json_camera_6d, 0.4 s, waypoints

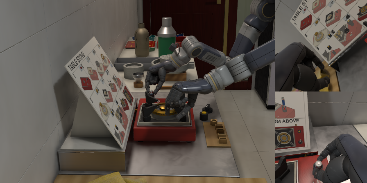R 57 -5 1486, -28 96 -7, -82 -20 53, 9, tips 15 29 124, 16 61 126, 7 45 63, -10 43 56, -22 41 51. L 109 68 1115, -42 90 14, 91 42 3, 9, tips 15 -30 125, 15 -64 126, 7 -44 74, -10 -40 66, -22 -39 59. Base. Camera 605, -3 -94 -34
{"right": {"position": [0.057, -0.005, 1.486], "rotation": [-0.496, -0.207, -0.844, -0.822, -0.201, 0.532], "gripper": 0.009, "thumb": [0.015, 0.029, 0.124], "index": [0.016, 0.061, 0.126], "middle": [0.007, 0.045, 0.063], "ring": [-0.010, 0.043, 0.056], "little": [-0.022, 0.041, 0.051]}, "left": {"position": [0.109, 0.068, 1.115], "rotation": [0.034, -0.140, 0.990, 0.908, 0.418, 0.028], "gripper": 0.009, "thumb": [0.015, -0.030, 0.125], "index": [0.015, -0.064, 0.126], "middle": [0.007, -0.044, 0.074], "ring": [-0.010, -0.040, 0.066], "little": [-0.022, -0.039, 0.059]}, "base": [0.000, 0.000, 0.000]}

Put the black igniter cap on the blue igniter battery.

{"right": {"position": [0.057, -0.007, 1.486], "rotation": [-0.495, -0.207, -0.844, -0.822, -0.202, 0.532], "gripper": 0.015, "thumb": [0.015, 0.025, 0.124], "index": [0.015, 0.068, 0.126], "middle": [0.007, 0.044, 0.069], "ring": [-0.010, 0.041, 0.062], "little": [-0.021, 0.040, 0.058]}, "left": {"position": [0.109, 0.068, 1.115], "rotation": [0.034, -0.140, 0.990, 0.908, 0.418, 0.028], "gripper": 0.010, "thumb": [0.015, -0.029, 0.125], "index": [0.015, -0.064, 0.126], "middle": [0.006, -0.044, 0.074], "ring": [-0.010, -0.040, 0.066], "little": [-0.021, -0.039, 0.059]}, "base": [0.000, 0.000, 0.000]}
